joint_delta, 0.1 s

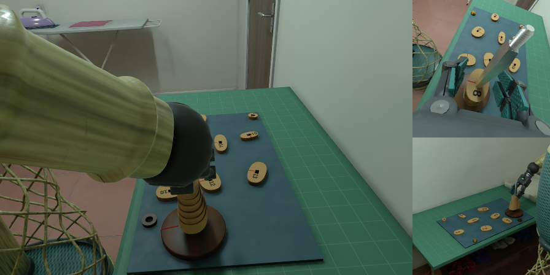R joints 110 57 33 110 -23 -29 -98, 636 -240 182, 3 71 -70, 100 -4 0, 62. Torso joints 818. Camera 653 -638 498, 5 84 -54, 99 -9 -5

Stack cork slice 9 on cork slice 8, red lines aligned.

R504502498501499498501499
